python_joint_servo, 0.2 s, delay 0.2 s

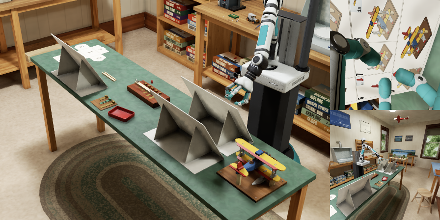R joints -26 9 120 -61 27 -45, 614 167 168, 67 -12 -73, -36 81 -46, 29, tips 0 -23 132, 113 -36 129, 13 18 132, -13 19 132, -113 -37 129. Torso joints 592. Base. Camera 2315 1342 1395, -60 -59 -53, -70 71 0
arm.servo_j([-0.460, 0.164, 2.098, -1.071, 0.476, -0.792])
arm.gripper.move(0.029)
arm.move_thumb(0.000, -0.023, 0.132)
arm.move_index(0.113, -0.036, 0.129)
arm.move_middle(0.013, 0.018, 0.132)
arm.move_ring(-0.013, 0.019, 0.132)
arm.move_little(-0.113, -0.037, 0.129)
torso.move(0.592)
base.move(0.000, 0.000, 0.000)

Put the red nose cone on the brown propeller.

arm.servo_j([-0.231, 0.028, 2.199, -0.608, 0.415, -1.251])
arm.move_middle(0.014, 0.018, 0.133)
arm.move_little(-0.112, -0.036, 0.130)
